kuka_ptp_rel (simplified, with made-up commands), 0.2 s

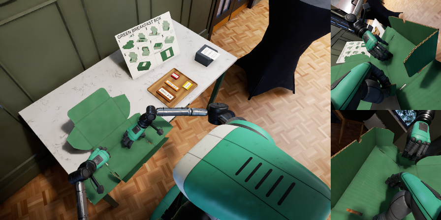R joints 44 38 -53 93 73 -58 -45, 487 -76 796, 9 0 -100, 20 98 2, 85, tips 15 -3 125, 21 97 126, 4 97 125, -13 98 122, -28 98 105. L joints 43 43 -46 94 82 -57 -73, 529 116 845, 38 -8 -92, 6 100 -6, 0, tips 13 -39 124, 21 -51 123, 8 -51 122, -13 -69 122, -28 -71 109. Torso joints 265. Base. Camera 97 207 1864, 31 -43 -85, -78 -62 3

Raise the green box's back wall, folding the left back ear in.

R: PTP_REL {A1 0.04, A2 -0.08, A3 0.00, A4 -0.20, A5 0.08, A6 -0.01, A7 -0.13}
R: GRIP(70.3)
R: SET_middle({middle_x 1.3, middle_y -0.2, middle_z 0.1})
L: PTP_REL {A1 -1.43, A2 0.31, A3 0.18, A4 -0.20, A5 1.24, A6 0.40, A7 -1.46}
